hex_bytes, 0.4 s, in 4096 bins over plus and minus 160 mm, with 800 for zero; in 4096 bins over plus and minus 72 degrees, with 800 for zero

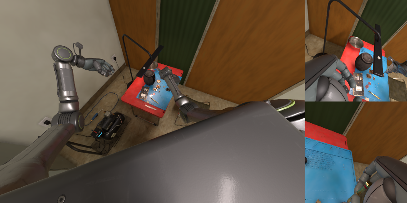R 178 743 634, 0 100 -1, 84 1 54, 0, tips 22 43 127, 22 65 129, 8 54 74, -12 51 67, -26 50 60. L -251 464 486, 74 59 -31, -8 -38 -92, 10, tips 21 -36 128, 21 -76 130, 7 -52 88, -12 -48 79, -25 -47 71. Camera 804, 0 85 52, 100 0 0

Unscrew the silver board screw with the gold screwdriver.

8237FB8087FE7FC586FFF8018237F08087E67F7800800800800800800800800800800800800800800800E8F800800800800800800800800800800800800800800800
